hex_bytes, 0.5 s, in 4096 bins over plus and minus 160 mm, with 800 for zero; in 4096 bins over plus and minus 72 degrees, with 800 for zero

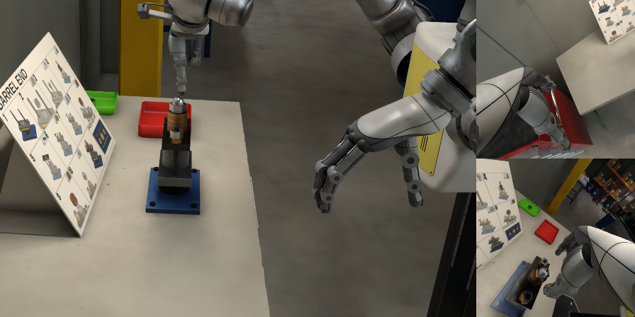R -77 494 1334, 0 100 0, -7 0 100, 45, tips 12 8 134, 16 91 136, 6 47 80, -11 44 72. L 202 431 796, 0 100 0, 99 0 13, 104, tips 9 10 133, 25 -112 135, 7 -113 135, -11 -113 131. Base. Camera 750, 4 44 90, 100 -8 0

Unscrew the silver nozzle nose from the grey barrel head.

8017FB81680280580FB5D80B88B7F080E74F7EB7FF7F87EE8008007F48028007FF800800800000800800800800800800800800800800800800800800800
